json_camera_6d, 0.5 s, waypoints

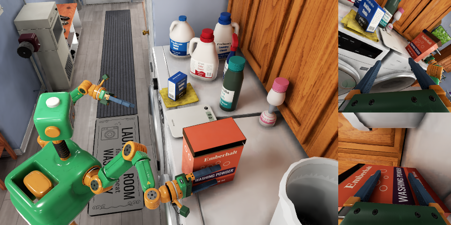R 158 216 885, 93 -26 27, 0 71 70, 80. L -180 -34 1187, 93 37 -9, -9 -1 -100, 80. Camera 2240, -1 -71 -70
{"right": {"position": [0.158, 0.216, 0.885], "rotation": [0.375, 0.651, -0.660, -0.001, 0.712, 0.702], "gripper": 0.080}, "left": {"position": [-0.180, -0.034, 1.187], "rotation": [0.367, -0.930, -0.022, -0.092, -0.012, -0.996], "gripper": 0.080}}

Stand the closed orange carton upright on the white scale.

{"right": {"position": [0.156, 0.212, 0.888], "rotation": [0.386, 0.648, -0.657, -0.004, 0.713, 0.701], "gripper": 0.080}, "left": {"position": [-0.178, -0.033, 1.185], "rotation": [0.364, -0.931, -0.017, -0.094, -0.019, -0.995], "gripper": 0.080}}
